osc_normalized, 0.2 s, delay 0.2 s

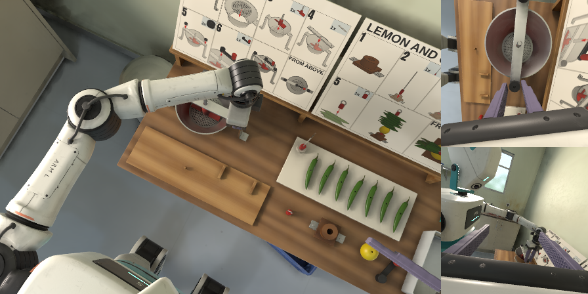R 330 -268 1265, 9 99 -7, 98 -8 16, 128. L 573 52 921, 0 0 -100, 95 31 0, 35. Base. Camera 283 -59 1915, 19 11 -97, 51 -86 0

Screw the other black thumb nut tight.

[0.000, 0.000, 0.000, 0.000, 0.000, 0.000, -1.00, 0.001, 0.002, -0.002, -0.001, 0.002, -0.011, 1.00, 0.000, 0.000, 0.000]
